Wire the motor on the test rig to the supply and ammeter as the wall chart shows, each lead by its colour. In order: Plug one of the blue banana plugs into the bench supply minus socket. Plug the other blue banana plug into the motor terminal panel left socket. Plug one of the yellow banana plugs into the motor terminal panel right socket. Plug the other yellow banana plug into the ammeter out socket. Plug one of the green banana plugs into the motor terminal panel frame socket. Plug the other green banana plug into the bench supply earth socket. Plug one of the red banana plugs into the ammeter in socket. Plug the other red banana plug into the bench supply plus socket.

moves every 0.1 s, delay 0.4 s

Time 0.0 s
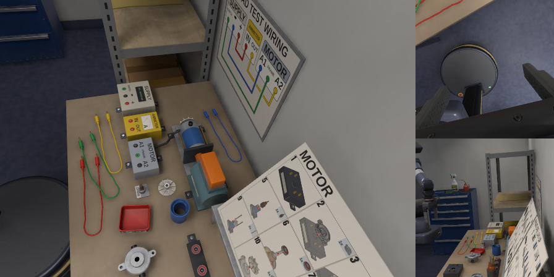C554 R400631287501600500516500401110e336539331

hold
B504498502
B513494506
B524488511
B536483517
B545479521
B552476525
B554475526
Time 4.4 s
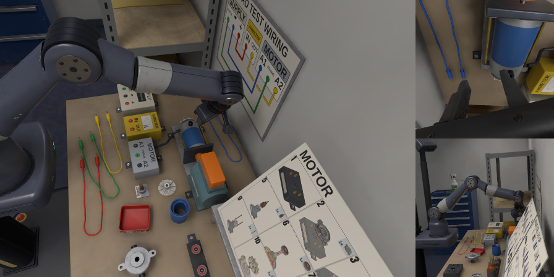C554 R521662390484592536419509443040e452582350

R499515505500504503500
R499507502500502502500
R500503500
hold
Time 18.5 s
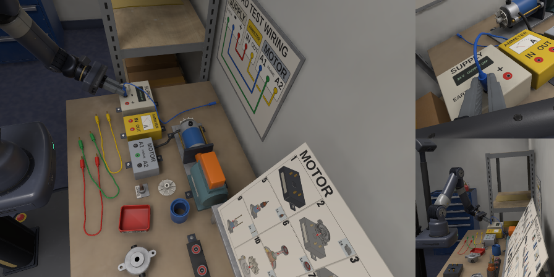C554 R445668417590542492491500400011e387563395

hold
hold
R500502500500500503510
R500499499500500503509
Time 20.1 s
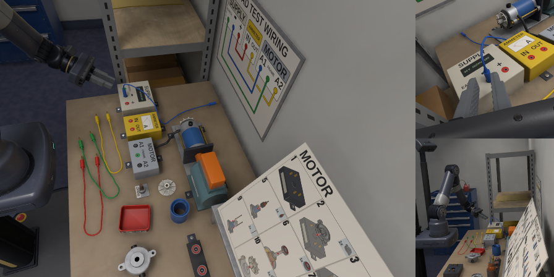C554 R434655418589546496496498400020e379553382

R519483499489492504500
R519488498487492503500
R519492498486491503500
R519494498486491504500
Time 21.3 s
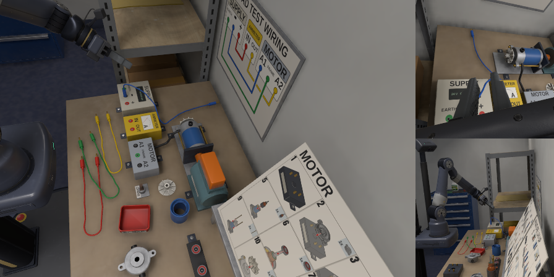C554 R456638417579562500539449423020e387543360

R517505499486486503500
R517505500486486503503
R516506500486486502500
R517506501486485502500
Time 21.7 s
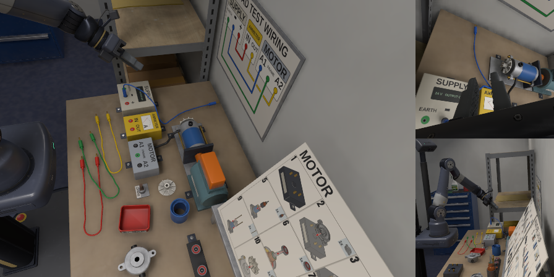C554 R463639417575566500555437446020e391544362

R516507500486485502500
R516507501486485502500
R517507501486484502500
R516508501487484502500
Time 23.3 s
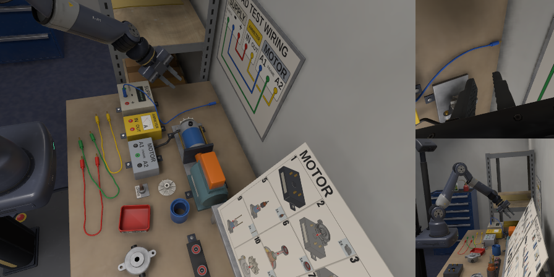C554 R494656421565576510553446565026e412554370

R519515505489482497500
R520516506489481497503
R520516506490481497500
R521518506490482496500
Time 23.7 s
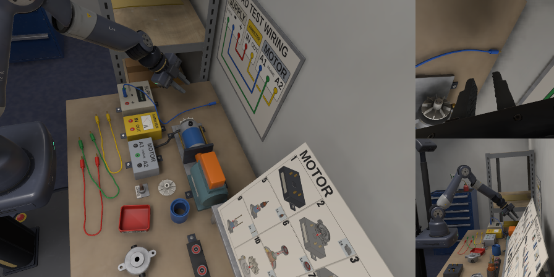C554 R502662423563576514531458585026e420560373

R523520507489481495500
R523520509490481494500
R524520509490482493500
R524521510490482493500
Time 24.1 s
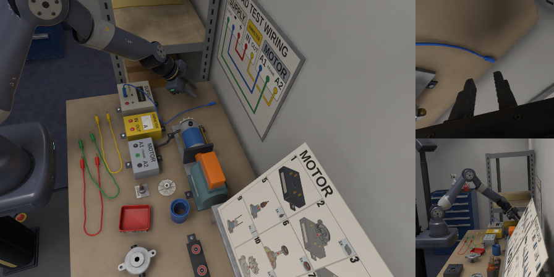C554 R512670426562576519504473596029e428567375

R522518510492484493500
R518513507494487494500
R511507504496491496500
R506503503498495497500
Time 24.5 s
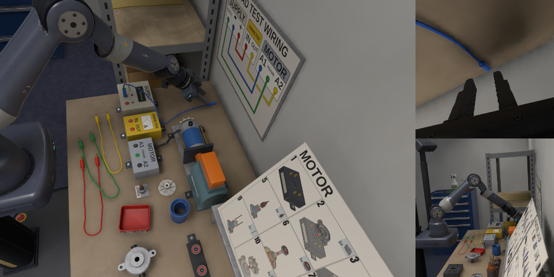C554 R522680430563574524474490596029e436579379

R503500501499498498500
hold
hold
R499499499
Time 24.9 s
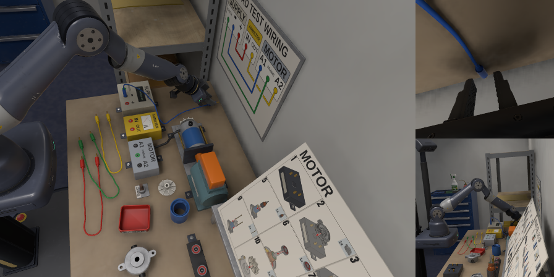C554 R528684433564572528460499592029e440585380

R499500499500500500496
R499502498500499500500
R499503498500499500495
R500505497500499500500
R500505498
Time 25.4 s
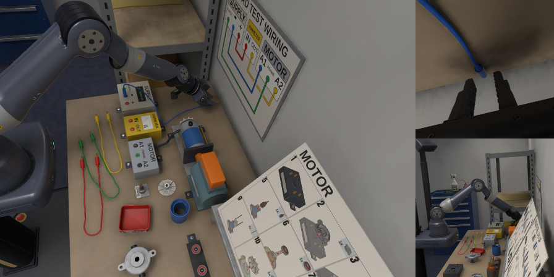C554 R529685433564571528460500592027e441585380

R499504498
R499503499
R499504499
R500503499
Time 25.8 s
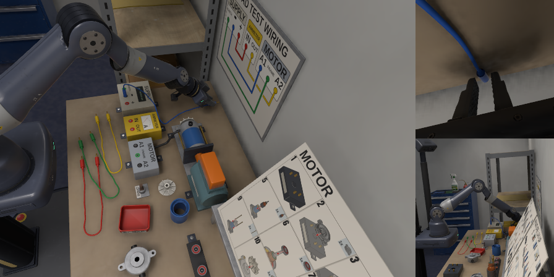C554 R529687432564571529459500591022e441587380

hold
hold
R499502499500500500478
hold
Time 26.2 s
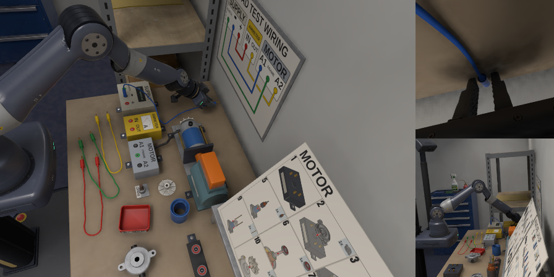C554 R529688433564571529459500591021e442587380

R500502497
hold
hold
hold
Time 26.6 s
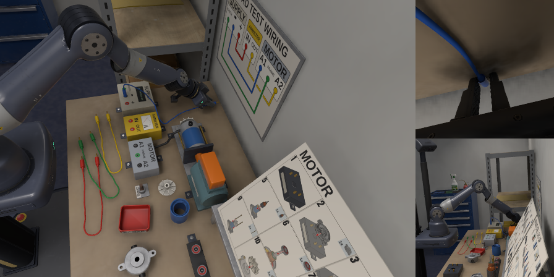C554 R528688433564571530458500591012e442587380

R500498497
R498493496501501501500
R495480495502503502500
R491468493503505503500
R485458489505507505500
R481452485507509507500
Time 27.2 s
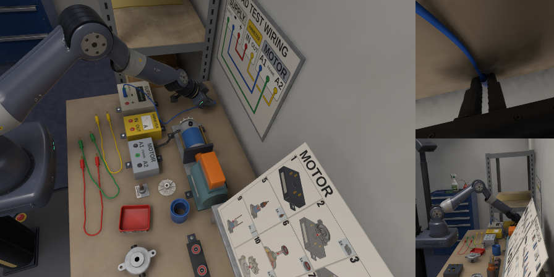C554 R528688432564571529459500591011e441586379

R476451478510513509500
R471453472513517512500
R468461467515520514500
R466470465516522516500
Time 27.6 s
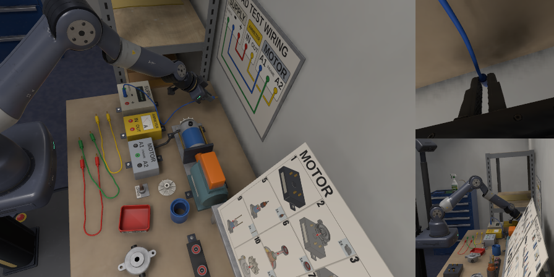C554 R524673429562573529467491594011e434572374

R466478464518524517500
R469484466518524517500
R471489468518524518500
R472493470518524518500
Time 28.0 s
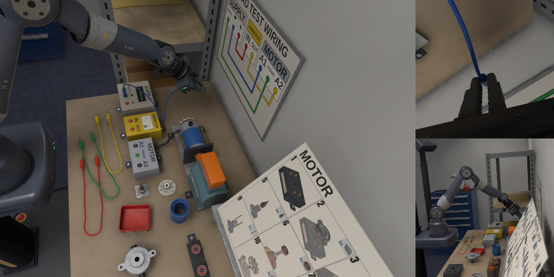C554 R511655417556578529496468595011e421555362

R473495470518524517500
R474496471517523516500
R474498472517523517500
R475500473517523517500
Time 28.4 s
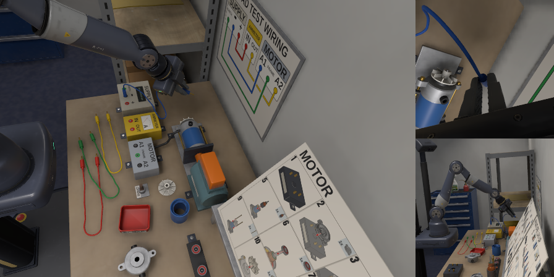C554 R497648403547582533539448576011e411547351

R476501473517523516500
R474502471518523517500
R473504471518524517500
R474507471518524517500
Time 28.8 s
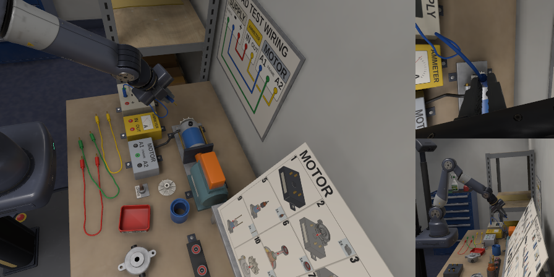C554 R486647391539583540573445541011e403542343

R474511471518523517500
R475516472517522516500
R478521476515520514500
R483525482512517512500
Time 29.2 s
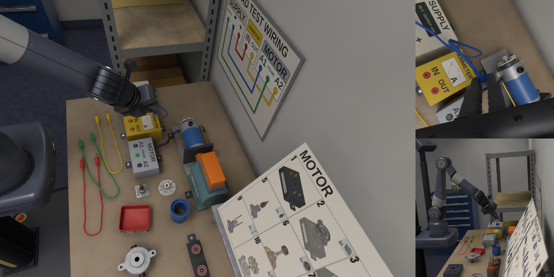C554 R474649379535579550592462496011e397540336

R490526488509512509500
R495523494506508506500
R498515498503505504500
R499508499502503502500
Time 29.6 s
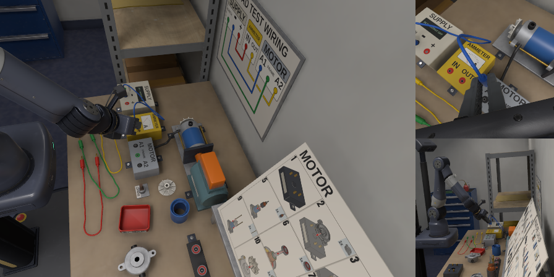C554 R464656367536573558590488459011e401541332

R499504500
hold
hold
hold
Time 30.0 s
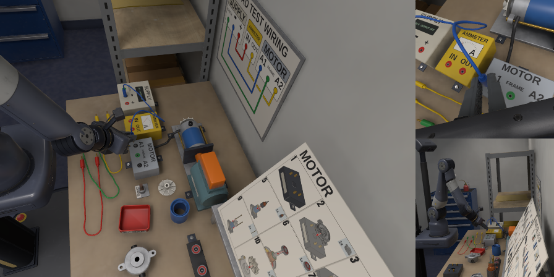C554 R462665365536571560586500448011e411544331

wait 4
R500501500
R501503501
R501504501
R502504500
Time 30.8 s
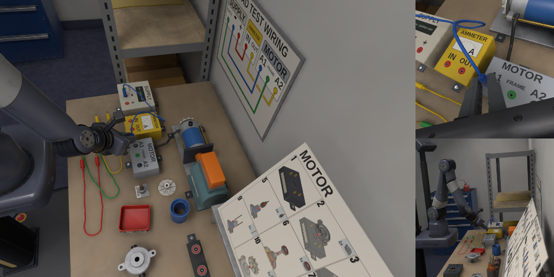C554 R462666365537571560585500448011e411545331

R501504500
R501504500
R500504500
R500505500
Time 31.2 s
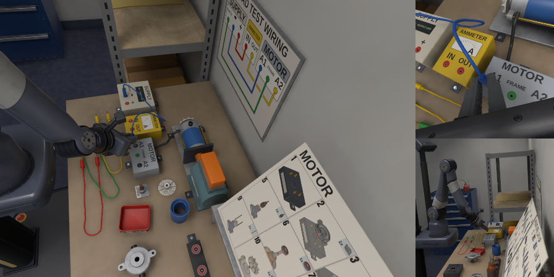C554 R462667366537571560585500448011e414546331

R499505500
R500504499
R500505499
R500505500
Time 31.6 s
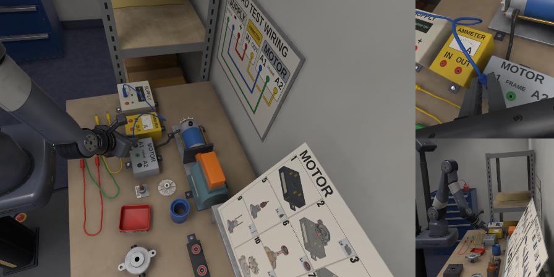C554 R462670366537571560585500448011e416547331

R500506500
R500506500
R500506500
R500507500
